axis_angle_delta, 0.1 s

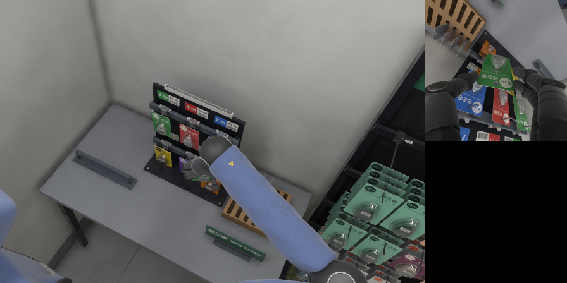R 692 -237 336, 34 21 -92, -64 77 -6, 70, tips 0 -47 176, 15 43 177, -15 48 178. Base. Camera 31 -493 1533, 53 20 -82, 45 -89 8

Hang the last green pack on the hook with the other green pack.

position: -1.1 5.0 1.2; rotation: 0.01 0.08 -1.00 7.4; gripper: 5.5; thumb: 0.0 0.3 0.0; index: 0.0 0.0 0.0; middle: 0.0 -0.5 0.0
base: 0.0 0.0 0.0
